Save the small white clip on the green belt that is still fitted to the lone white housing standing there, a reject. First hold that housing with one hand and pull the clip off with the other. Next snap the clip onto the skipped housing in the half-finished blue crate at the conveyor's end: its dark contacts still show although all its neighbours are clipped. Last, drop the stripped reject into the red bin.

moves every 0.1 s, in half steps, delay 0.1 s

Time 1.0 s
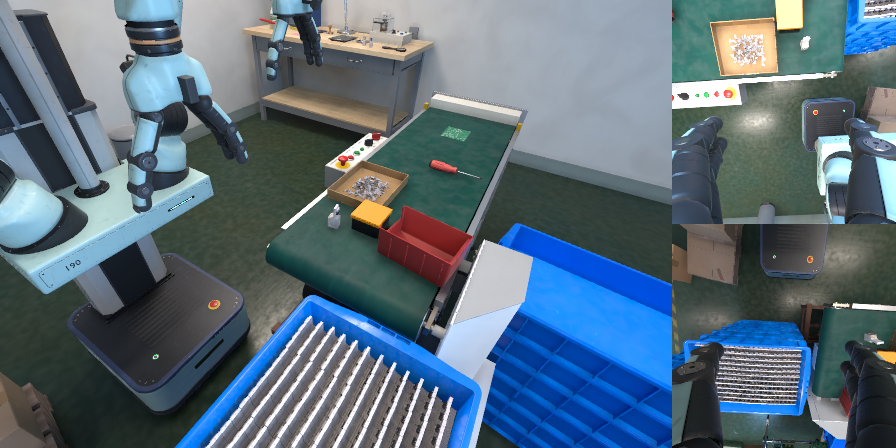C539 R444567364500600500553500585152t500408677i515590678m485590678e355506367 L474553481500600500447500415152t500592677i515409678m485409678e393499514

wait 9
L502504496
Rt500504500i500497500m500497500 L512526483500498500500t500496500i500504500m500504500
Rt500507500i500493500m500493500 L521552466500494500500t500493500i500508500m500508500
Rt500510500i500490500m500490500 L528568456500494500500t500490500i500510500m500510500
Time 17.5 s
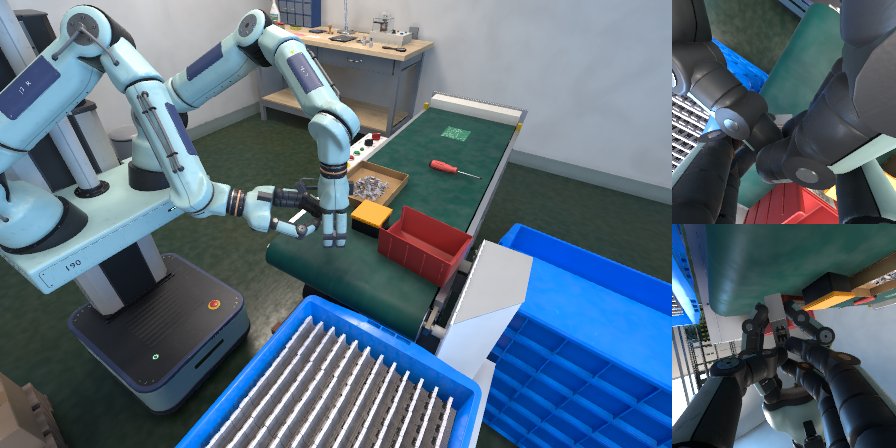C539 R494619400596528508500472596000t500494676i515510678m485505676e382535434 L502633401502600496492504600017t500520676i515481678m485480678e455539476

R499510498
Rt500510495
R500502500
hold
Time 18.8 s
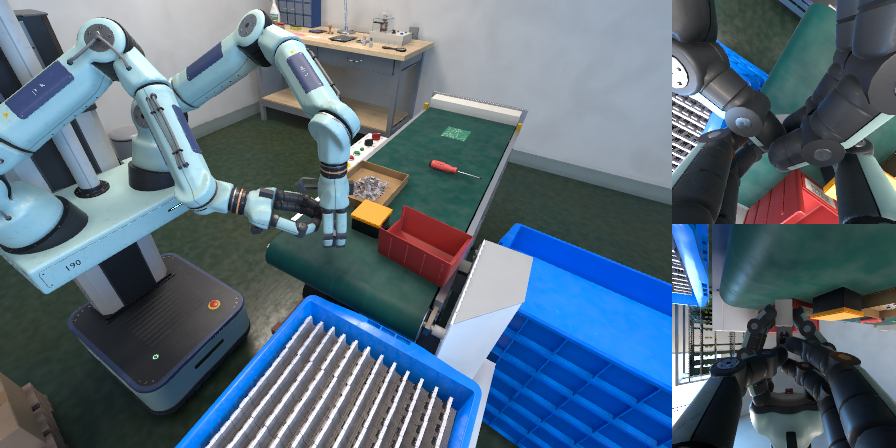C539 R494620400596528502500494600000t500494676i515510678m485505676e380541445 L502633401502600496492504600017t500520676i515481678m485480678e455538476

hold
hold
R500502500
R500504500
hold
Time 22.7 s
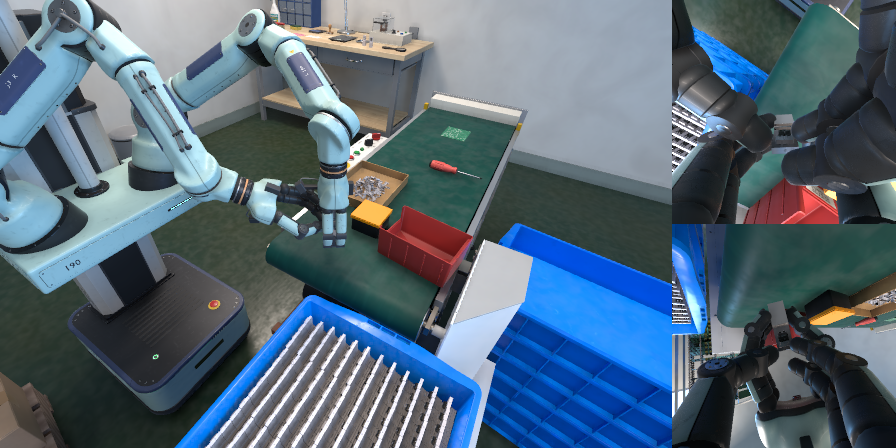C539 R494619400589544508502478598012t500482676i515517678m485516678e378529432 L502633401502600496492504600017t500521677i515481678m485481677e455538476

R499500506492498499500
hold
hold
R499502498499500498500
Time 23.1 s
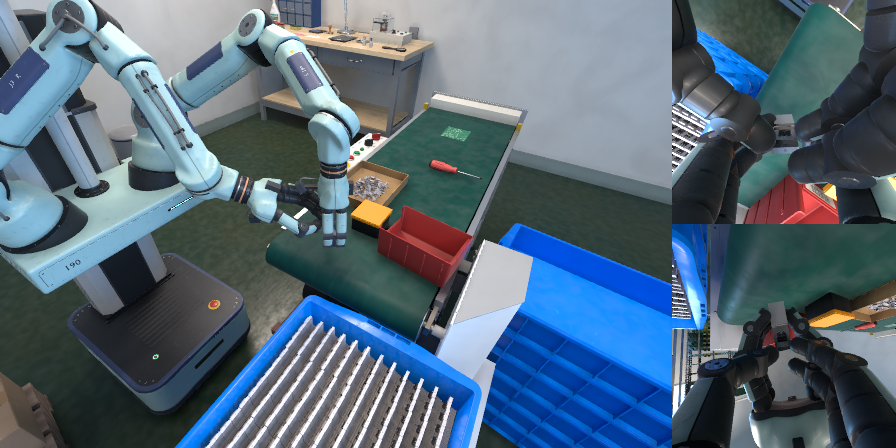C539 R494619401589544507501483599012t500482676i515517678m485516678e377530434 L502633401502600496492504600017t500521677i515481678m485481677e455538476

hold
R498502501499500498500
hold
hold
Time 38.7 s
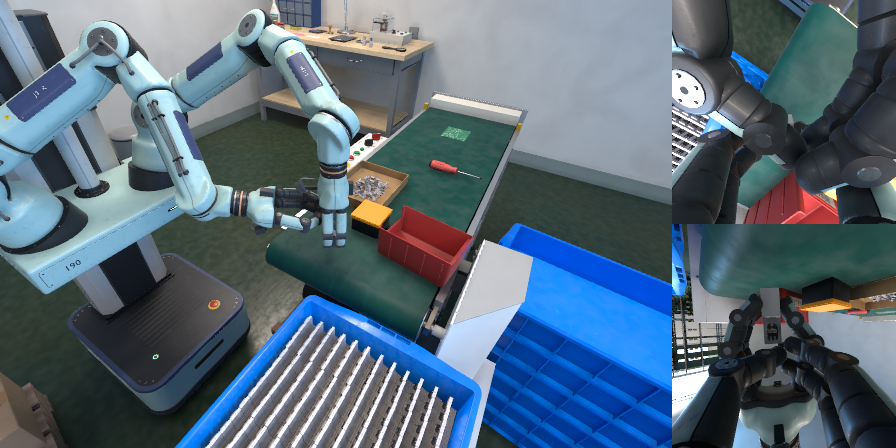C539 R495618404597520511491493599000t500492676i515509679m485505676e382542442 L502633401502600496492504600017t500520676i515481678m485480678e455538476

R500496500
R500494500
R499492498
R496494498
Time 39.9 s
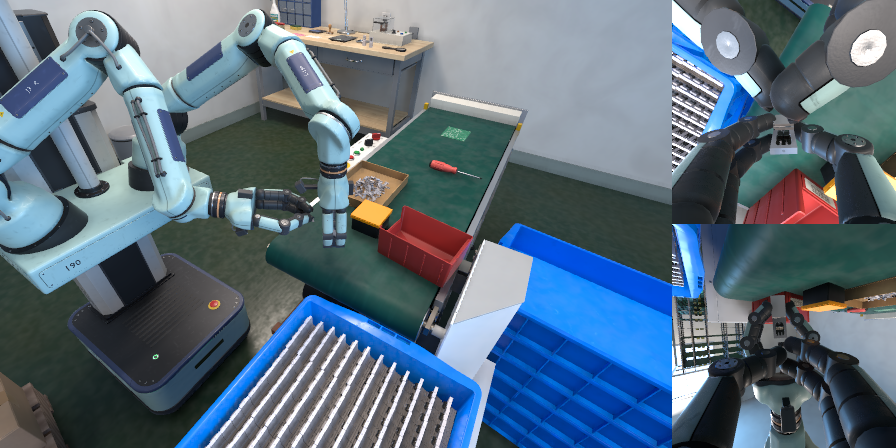C539 R481618400598518508494490599000t500492676i515509679m485505676e380538441 L502633401502600496492504600017t500520676i515481678m485480678e455538476

R487504466500500497500
R493504472
R496500485
R499500496
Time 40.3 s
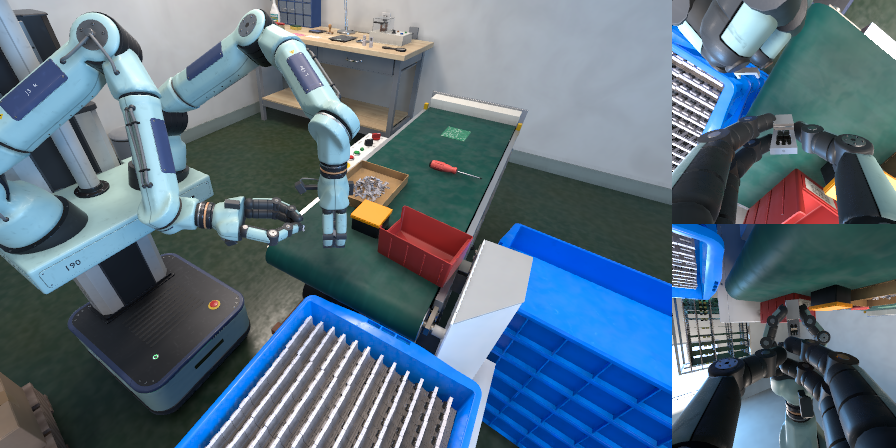C539 R478619393598517508494490599000t500492676i515509679m485505676e383538436 L502633401502600496492504600017t500520676i515481678m485480678e455538476

hold
hold
R504508471504508507500
R507518437506518516500
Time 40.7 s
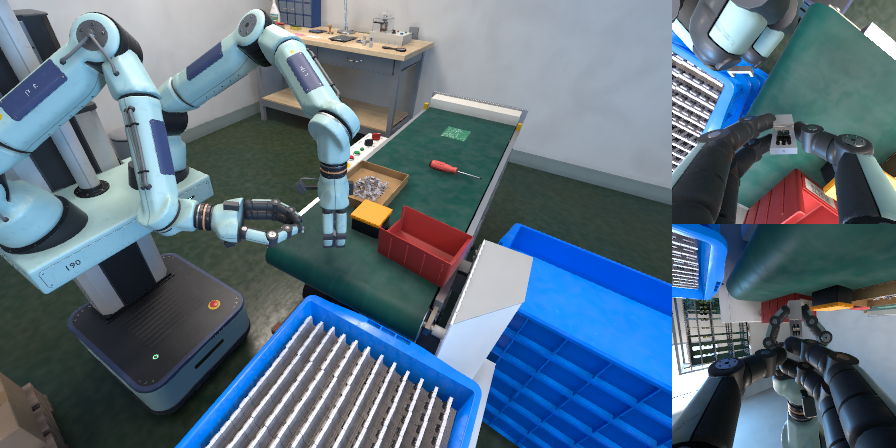C539 R479619391598518506496489599000t500492676i515509679m485505676e383538436 L502633401502600496492504600017t500520676i515481678m485480678e455538476

R511526410508526525500
R512534396510530531500e506494482
R518542391508532532500e514500473
R523548390508532532500e523506462
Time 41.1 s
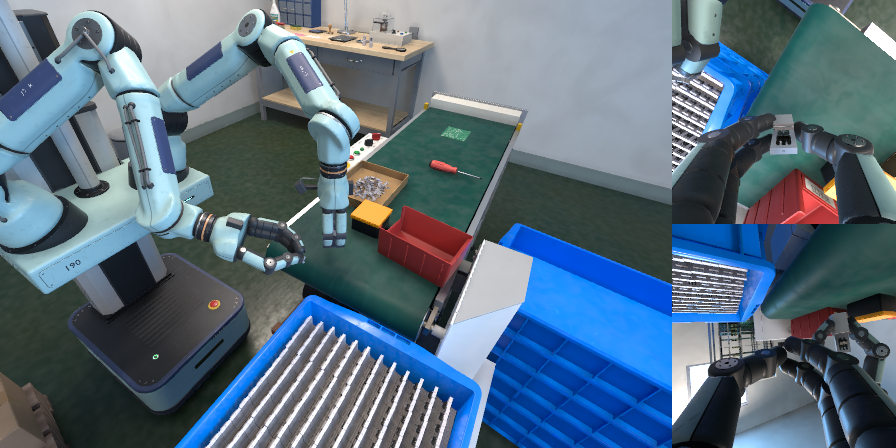C539 R482627370592537489518484597000t500492676i515509679m485505676e386537430 L502633401502600496492504600017t500520676i515481678m485480678e455538476

R528554393507532530500e530512452
R532558398507530530500e535516442
R534560406507526528500
R535558414506524523500
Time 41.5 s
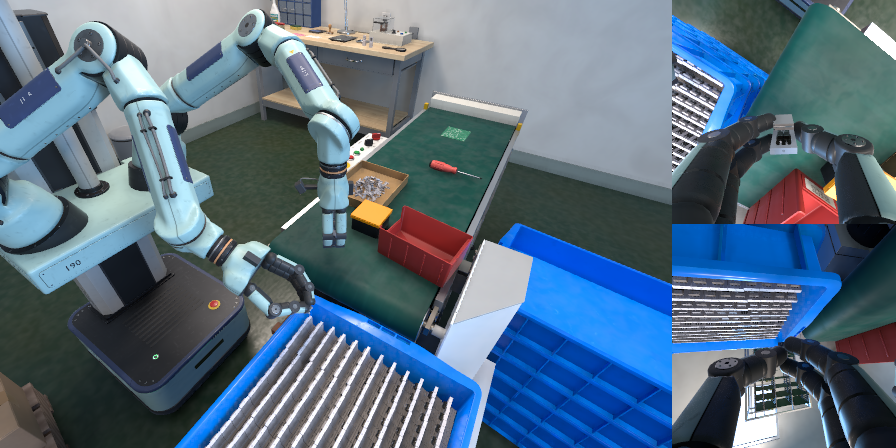C539 R489641345576558472544485589000t500492676i515509679m485505676e393541418 L502633401502600496492505600017t500520676i515481678m485480678e455538476

R529550429505520519500
R522538445504514515500
R516526460503510510500
R513518471502508509500
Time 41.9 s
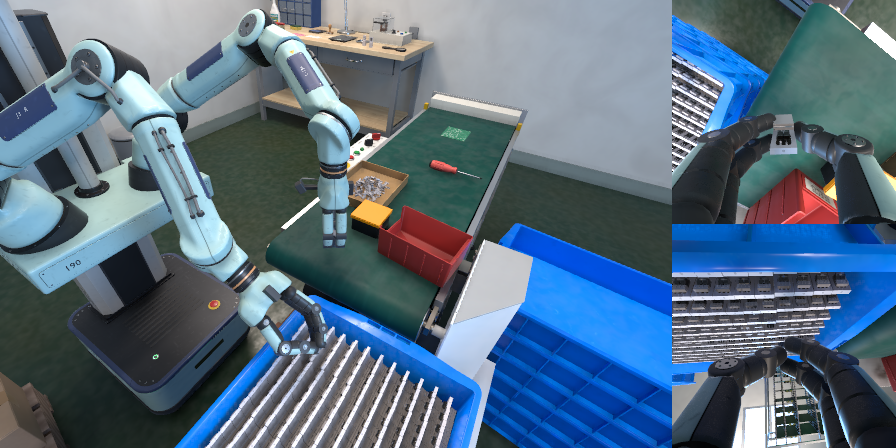C539 R493649334568565467553487584000t500492676i515509679m485505676e398544404 L502633401502600496492504600017t500520676i515481678m485480678e455538476

R506510485
R502502496
hold
hold
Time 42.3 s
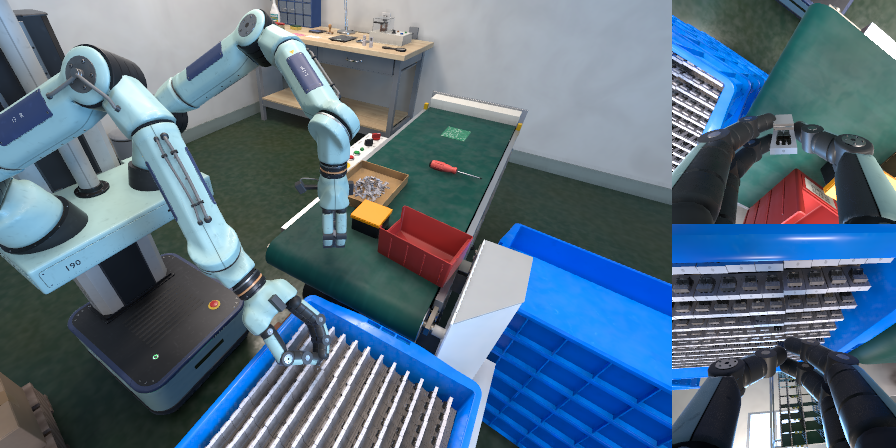C539 R494650333566567466555488583000t500492676i515509679m485505676e399544400 L502633401502600496492504600017t500520676i515481678m485480678e455538476

R508510491
R514520483500498500500
R516524479
R513520481499498498500
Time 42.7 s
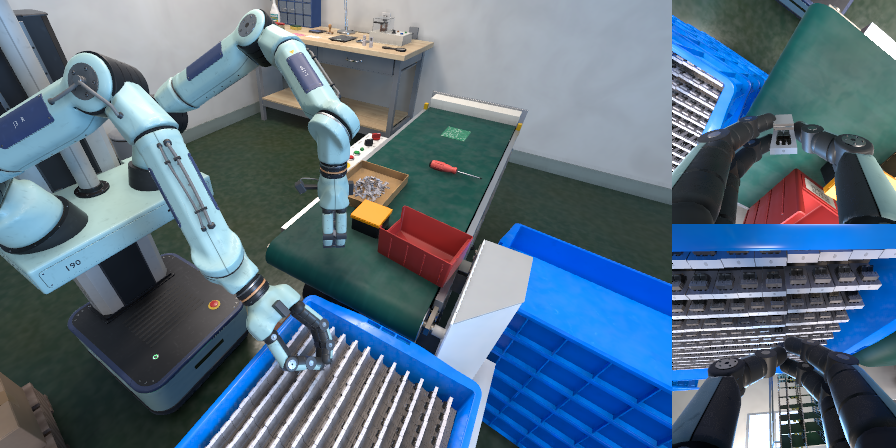C539 R496654330566567466554488583000t500492676i515509679m485505676e401547397 L502633401502600496492504600017t500520676i515481678m485480678e455538476

R511514488
R509512492
R508512494
R505510496
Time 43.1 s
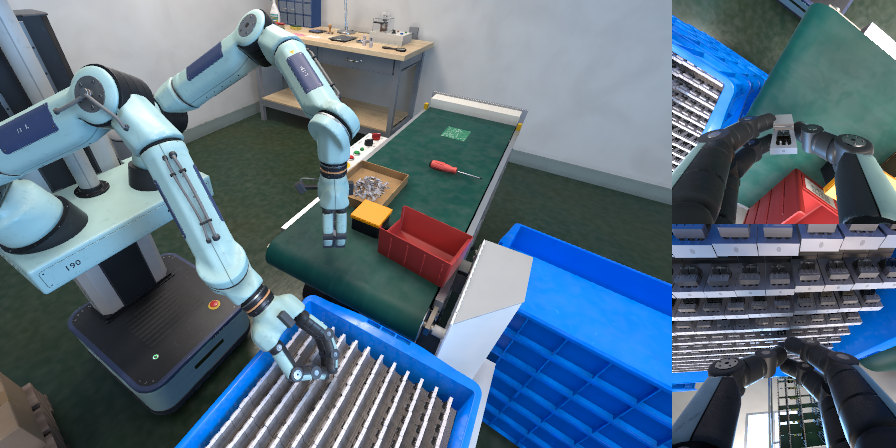C539 R498657328567567466554488584000t500492676i515509679m485505676e403551395 L502633401502600496492504600017t500520676i515481678m485480678e455538476

R502506499
hold
hold
hold
R499504498494500499500
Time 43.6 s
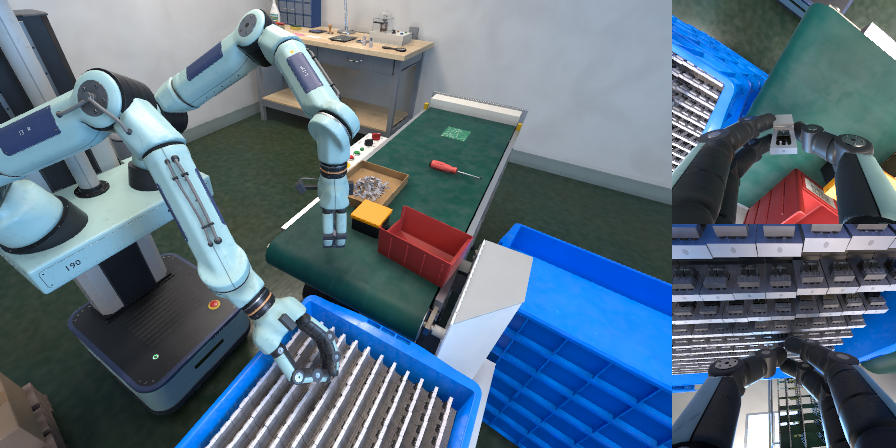C539 R499657327567567466554488584000t500492676i515509679m485505676e403552395 L502633401502600496492504600017t500520676i515481678m485480678e455538476

R499506498492498499500
R501508502492498499500
R501506502492500499500
R501506502
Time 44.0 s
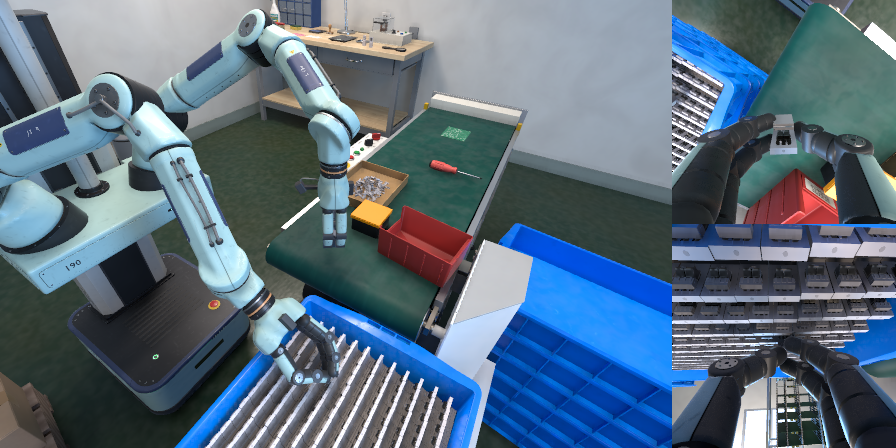C539 R499659327567565464553493585000t500492676i515509679m485505676e405557401 L502633401502600496492504600017t500520676i515481678m485480678e455538476

R501506502
R502504499499500498500
R502504499
R500502500
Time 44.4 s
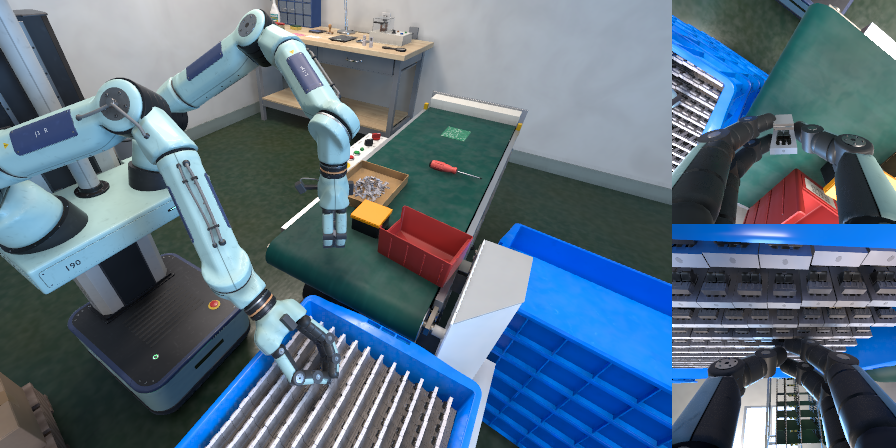C539 R499660327568563462553494585000t500492676i515509679m485505676e405559403 L502633401502600496492504600017t500520676i515481678m485480678e455538476

hold
hold
hold
R500502500
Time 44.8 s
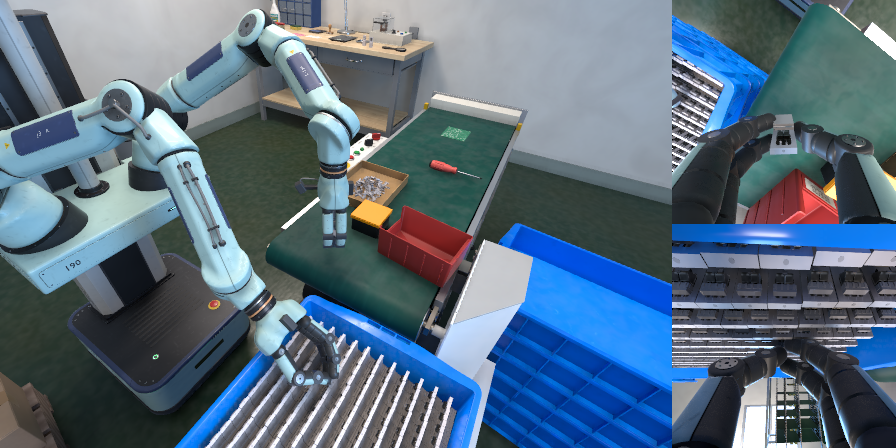C539 R499660327568563462553494585000t500492676i515509679m485505676e405559403 L502633401502600496492504600017t500520676i515481678m485480678e455538476

R498504501501502502500
R498504501
R500502500
R500502500
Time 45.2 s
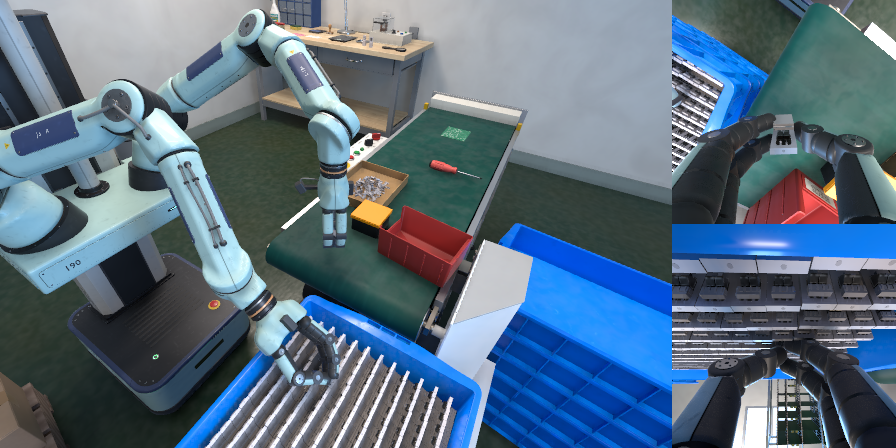C539 R499661327567564462554494584000t500492676i515509679m485505676e405559403 L502633401502600496492504600017t500520676i515481678m485480678e455538476

R500504500
hold
Rt500505498i500493497m500499500
Rt500506498m500498500
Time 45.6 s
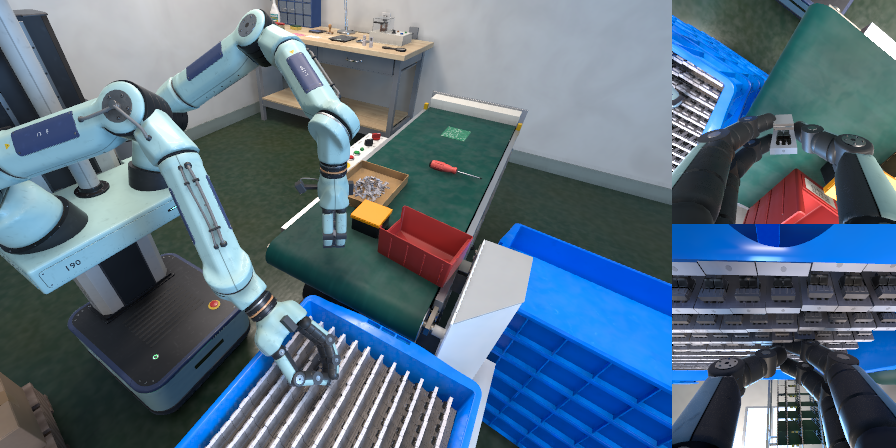C539 R499661327567564462554494584000t500492676i515509679m485505676e406559403 L502633401502600496492504600017t500520676i515481678m485480678e455538476

Rt500507497i500492497m500498499
Rt500506497 Lt500476489i500517494
Rt500502498i500496498m500501500
Rt500495500i500502499m500507501
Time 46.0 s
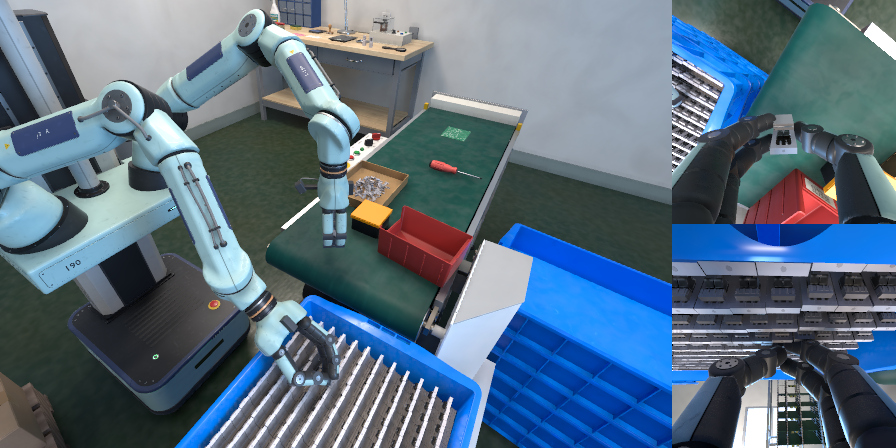C539 R499661327567564462554494584000t500493676i515509679m485505676e406559403 L502633401502600496492504600017t500520676i515481678m485480678e455538476

Rt500490501i500507500m500510502
Rt500490501i500508500m500510501
Ri500509501m500506501
Ri500506500
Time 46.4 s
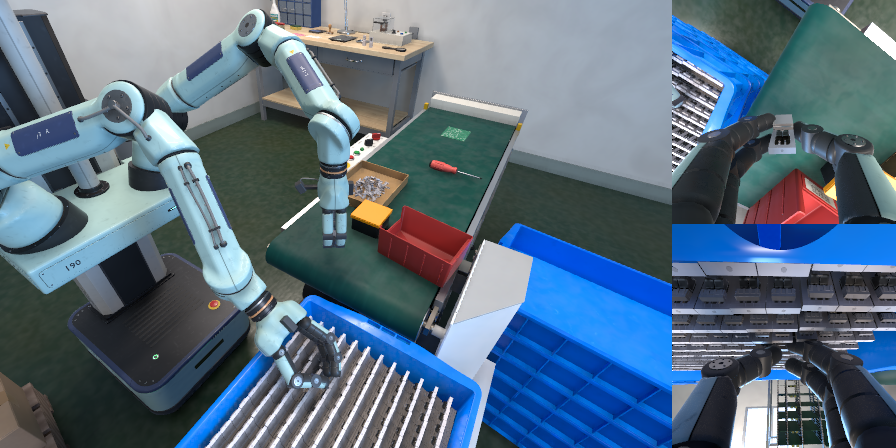C539 R499661327567564462554494584011t500482676i515515678m485516678e406559403 L502633401502600496492504600017t500520676i515481678m485480678e455538476

Ri500505500
Ri500503500
hold
Ri500501500
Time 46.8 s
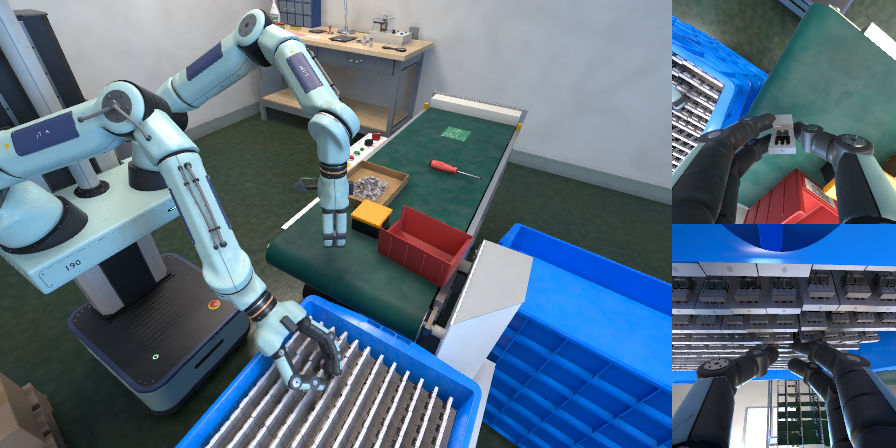C539 R499661327567564462554494584014t500482676i515519678m485516678e406559403 L502633401502600496492504600017t500520676i515481678m485480678e455538476

Ri500500501
Ri500499500
R500500500
R500496500i500499500
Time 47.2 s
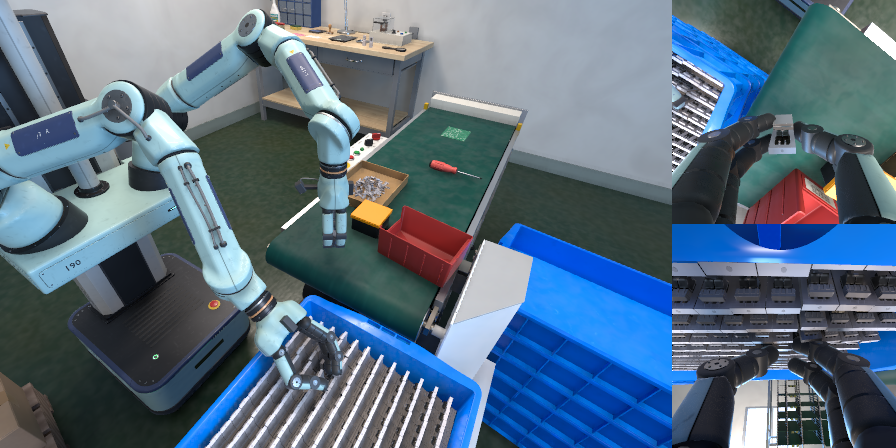C539 R499661327567564462554494584013t500482676i515518678m485516678e406559403 L502633401502600496492504600017t500520676i515481678m485480678e455538476

R502490499i500499500
R502484499501500504500i500498500
R502482499502500512500
R503484495503502516500i500499500
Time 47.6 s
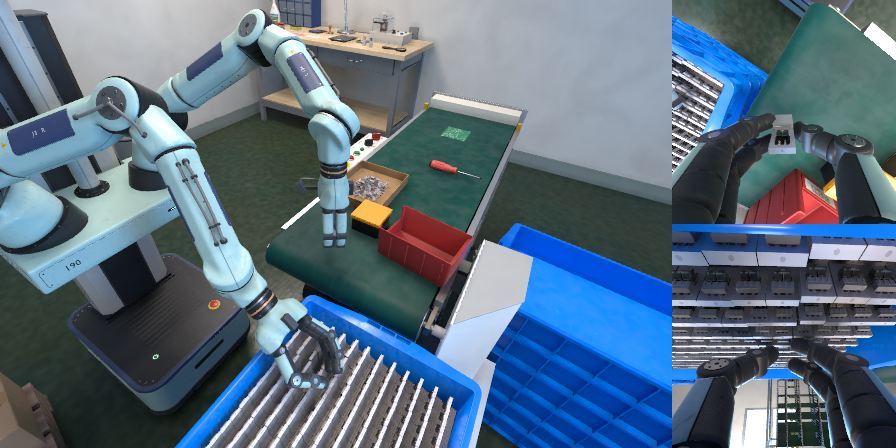C539 R499659327564567463554495584013t500482676i515517678m485516678e404554399 L502633401502600496492504600017t500520676i515481678m485480678e455538476

R504490492504502520500
R505490491502502522500
R505488488502504524500e477480389
R504490489503504526500e484500406
